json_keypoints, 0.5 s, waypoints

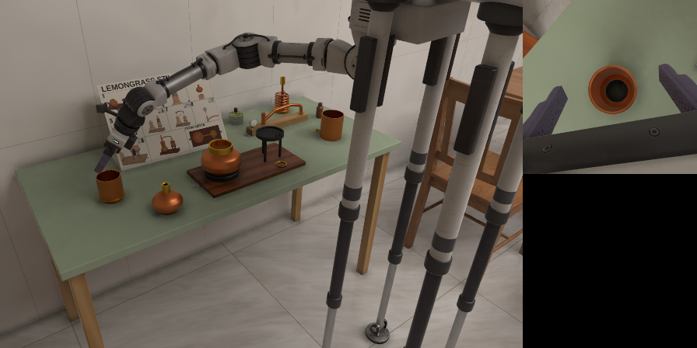R 686 606 859, 37 44 -82, 76 -65 -1, 110. Base. Camera -475 978 1493, 65 -55 -52, -64 -77 1
{"arm": {"points": [641.5, 553.8, 957.6, 636.4, 648.6, 859.6, 735.1, 564.0, 858.8]}, "base": [0.0, 0.0, 0.000]}

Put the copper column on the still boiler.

{"arm": {"points": [634.4, 551.4, 931.5, 633.2, 643.2, 833.7, 724.1, 564.9, 832.7]}, "base": [-0.3, 0.0, 0.000]}
